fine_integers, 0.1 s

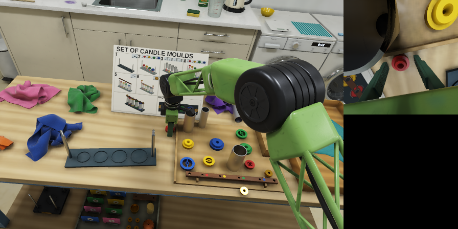R 1041 -40 9, 0 0 -100, -87 49 0, 64. Base. Camera 445 346 760, 61 -40 -68, -48 -87 8
104141,-4018,921,15823,-27121,24,6400,0,0,0

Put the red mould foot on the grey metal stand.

104167,-4029,746,15828,-27126,29,6399,16,12,0
